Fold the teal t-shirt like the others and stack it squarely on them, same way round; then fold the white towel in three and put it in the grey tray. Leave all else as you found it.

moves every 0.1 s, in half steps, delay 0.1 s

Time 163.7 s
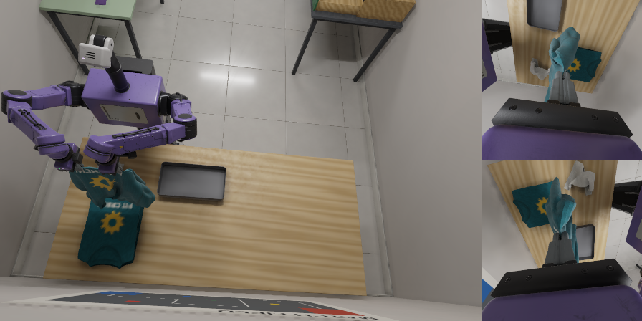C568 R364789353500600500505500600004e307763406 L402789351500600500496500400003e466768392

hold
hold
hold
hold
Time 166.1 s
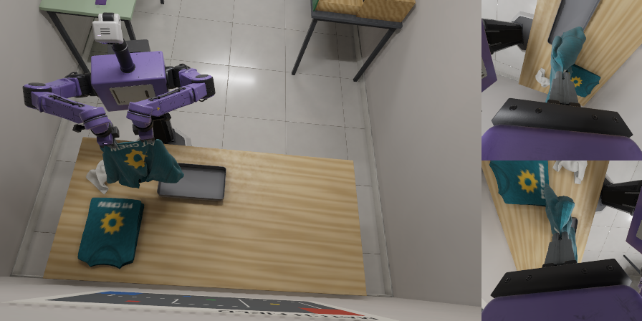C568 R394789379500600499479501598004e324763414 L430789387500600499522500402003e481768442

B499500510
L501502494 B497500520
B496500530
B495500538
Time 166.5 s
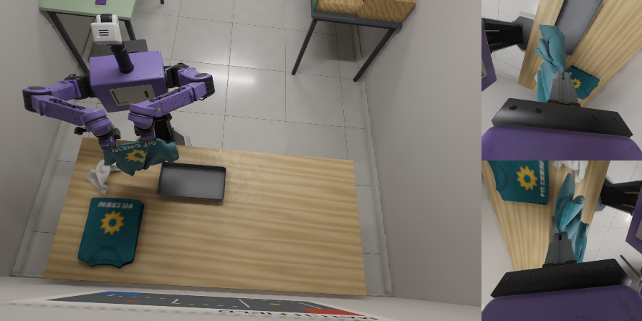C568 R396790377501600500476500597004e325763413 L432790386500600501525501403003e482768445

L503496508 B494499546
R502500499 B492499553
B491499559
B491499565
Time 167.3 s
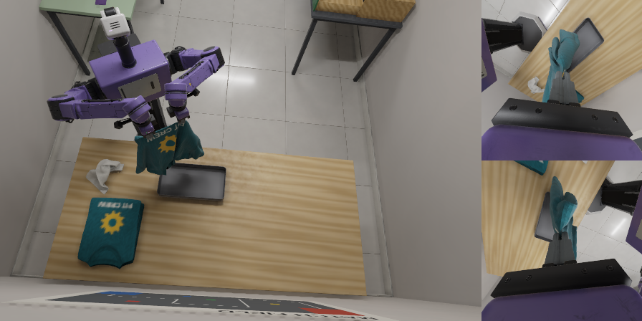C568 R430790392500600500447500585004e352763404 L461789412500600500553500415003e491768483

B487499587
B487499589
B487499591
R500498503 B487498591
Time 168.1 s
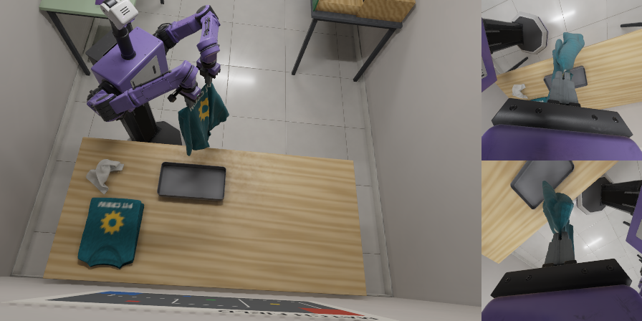C568 R469789435500600500413500550004e394763408 L487789467500600500587500451002e479768543

B489499580
B489499576
B490499572
B490499566
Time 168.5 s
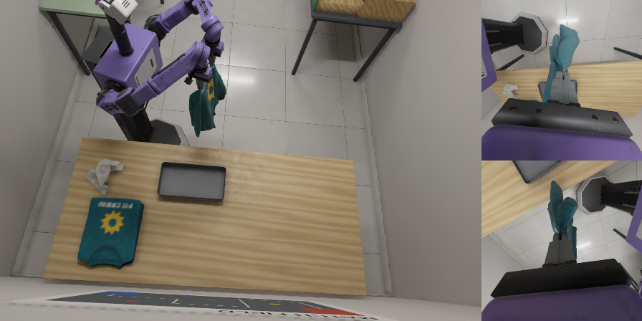C568 R479789459500600500404500529003e412763416 L489789494500600500596500472002e464768567

L499500498 B492499559
R498498497 B493499552
B494499545
R501500494 B494499538
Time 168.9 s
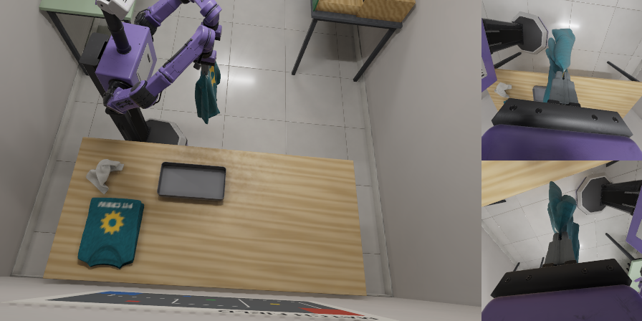C568 R482789478500600500401500512003e424763425 L487789515500600500599500488002e450768582

B496499529
L499498498 B497499521
L499500496 B499499513
R499500496 L501500494
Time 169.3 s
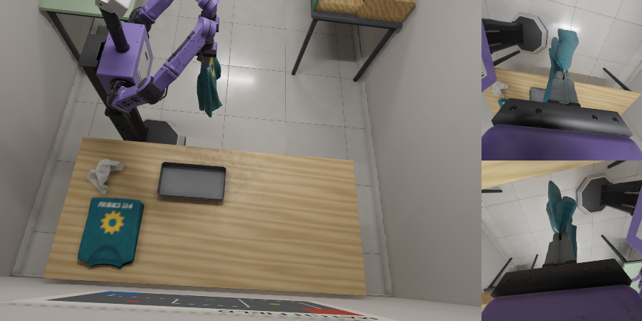C568 R483789488500600500400500504003e430763430 L484789525500600500600500497002e442768589

B504499501
B510499500
B517499501
B523499503
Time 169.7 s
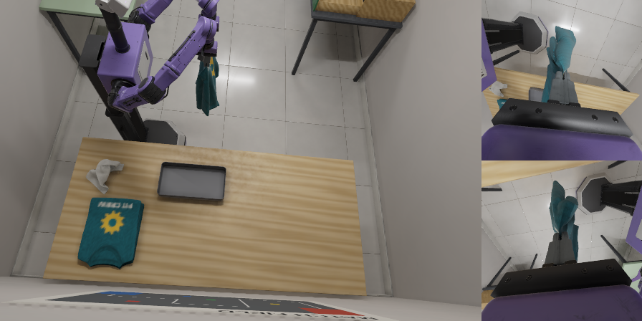C568 R484789488500600500400500503003e431763429 L485789525500600500600500497002e443768589

B529499505
B535500506
B540500508
B545500507
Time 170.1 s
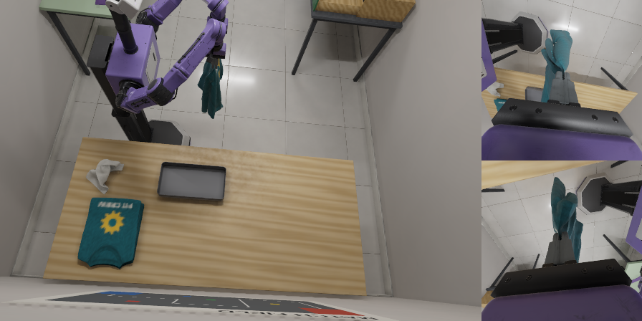C568 R495789486500600500400500504003e441763428 L496789524500600500600500497002e454768588

B550500506
B556501506
B560501507
B564501505
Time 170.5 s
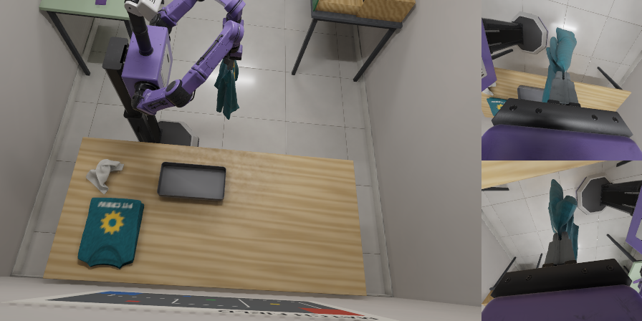C568 R514789486500600500400500504003e461763427 L515789523500600500600500497002e473768587

B567501504
B571501503
B574501503
B576501501
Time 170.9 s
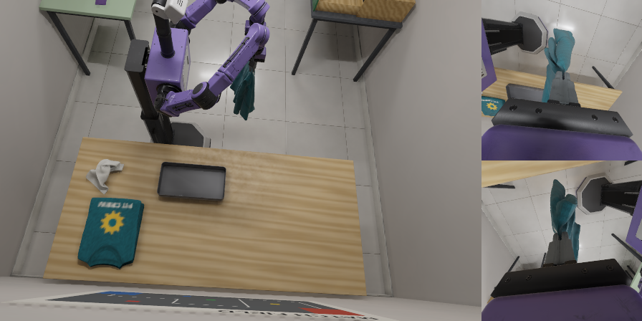C568 R541789485500600500400500503003e488763426 L542789522500600500600500498002e499768586

B578501501
B580501500
B581501500
B580501499
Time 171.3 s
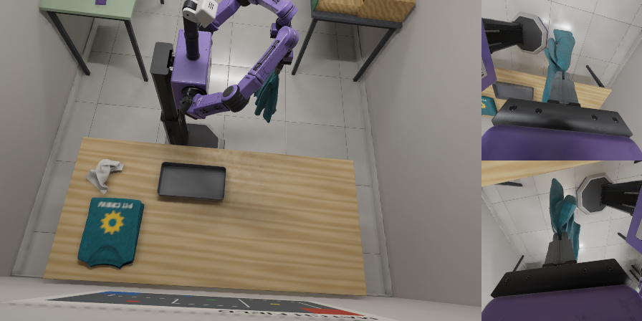C568 R572789484500600500400500503003e519763425 L573789521500600500600500498002e530768585

B580501499
B580501498
B579501498
B577501497
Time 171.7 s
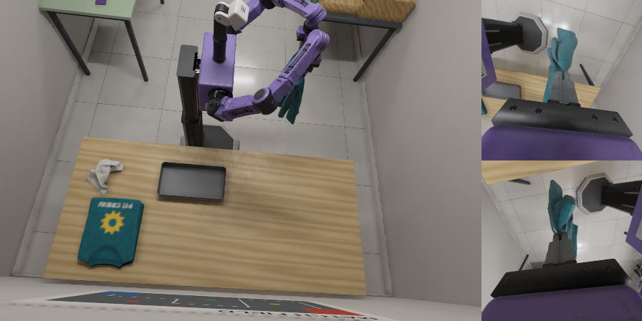C568 R600789483500600500400500503003e552763424 L601789520500600500600500498002e562768584

B575500497
B573500497
B569500499
L497498500 B566501500
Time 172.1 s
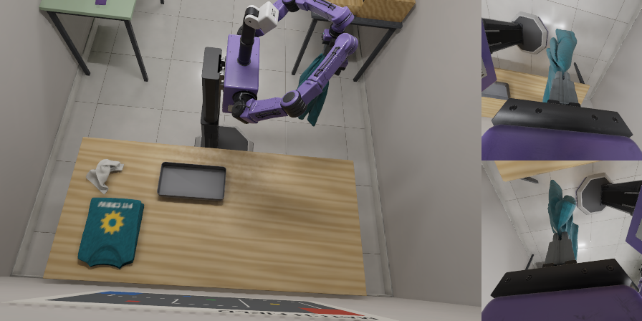C568 R635790481500600500400500503003e581763422 L636789518500600500600500498002e593768582

B562501500
B558500499
B553500498
B548500498
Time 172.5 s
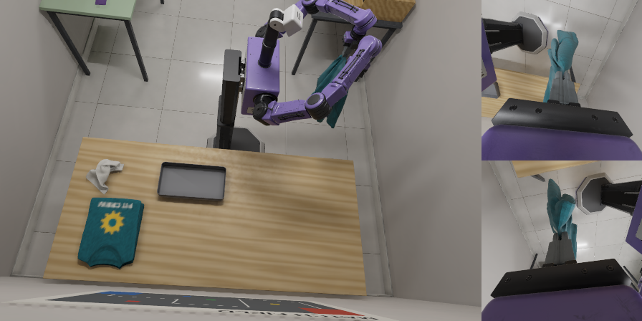C568 R660790480500600500400500503003e607763421 L661789518500600500600500498002e617768581

R496498498 B543500500
B537500499
B532500500
B526500500
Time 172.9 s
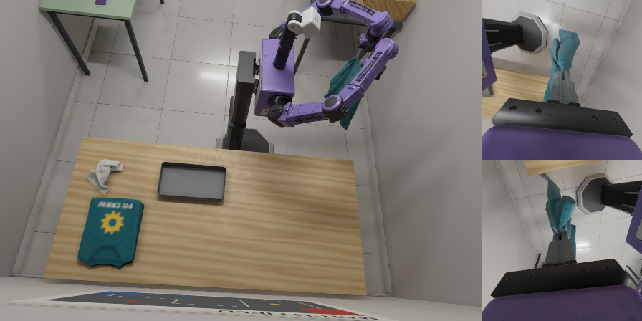C568 R678790479500600500400500503003e624763420 L679790516500600500600500498002e635768580

B520500500
B513500500
B507500500
B503500499
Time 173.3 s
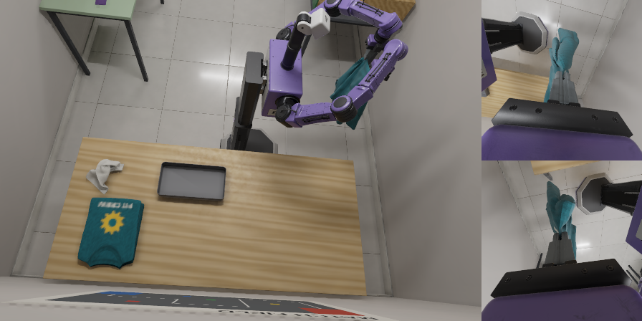C568 R686790478500600500400500503003e633763420 L687790516500600500600500497002e644768579

B502500495
B503500488
B505500479
B508500471
